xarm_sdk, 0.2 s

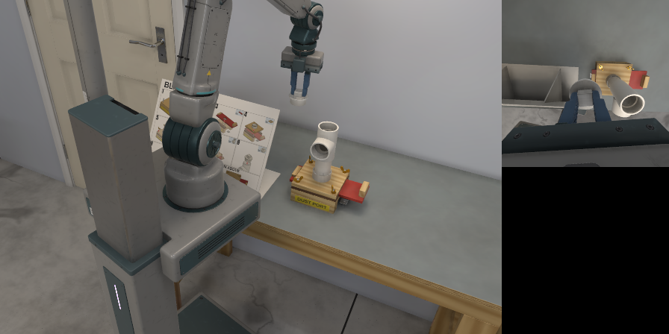R 478 -4 313, -1 1 -100, 37 -93 -1, 23. Base. Camera -551 -699 944, 61 52 -59, 66 -75 2
arm.set_servo_cartesian([478.3, -3.9, 313.5, -179.5, 0.2, 21.6])
arm.set_gripper_position(176)
base.move(0.0, 0.0, 0.0)

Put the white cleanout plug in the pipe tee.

arm.set_servo_cartesian([473.1, -58.6, 312.6, -179.9, -0.2, 18.0])
arm.set_gripper_position(91)
